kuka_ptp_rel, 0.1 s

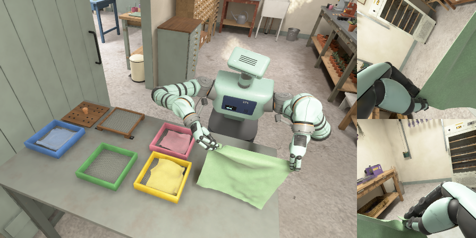R joints 102 62 -52 87 106 -47 83, 677 -60 312, 4 88 -47, 100 0 8, 0, tips 11 33 105, 19 39 104, 3 39 106. L joints 110 48 -35 72 97 -131 70, 679 202 314, 8 21 -97, -99 11 -6, 0, tips 11 -32 105, 16 -41 105, 2 -42 106. Torso joints 113. Base. Camera 1224 -42 858, -74 -22 -63, -32 95 4

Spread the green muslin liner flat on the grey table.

R: PTP_REL {A1 -0.48, A2 -0.93, A3 0.37, A4 -1.44, A5 0.33, A6 0.38, A7 -2.11}
R: GRIP(0.4)
L: PTP_REL {A1 -0.17, A2 -0.57, A3 0.06, A4 -0.98, A5 -1.78, A6 1.46, A7 -1.45}
